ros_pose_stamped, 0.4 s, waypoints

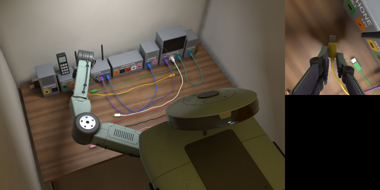R 769 239 888, 10 15 -98, 83 -56 0, 14. Base. Camera -213 396 2123, 54 -28 -79, -39 -92 6
pose: {position: {x: 0.7692, y: 0.2386, z: 0.8876}, orientation: {x: -0.878, y: -0.469, z: -0.080, w: 0.044}}
gripper: {position: 0.0138}
base: {forward: 0.0000, left: 0.0000, turn_left: 0.000}

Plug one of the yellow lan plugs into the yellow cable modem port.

pose: {position: {x: 0.7738, y: 0.3090, z: 0.8874}, orientation: {x: -0.958, y: -0.270, z: -0.090, w: 0.025}}
gripper: {position: 0.0000}
base: {forward: 0.0001, left: 0.0001, turn_left: 0.000}
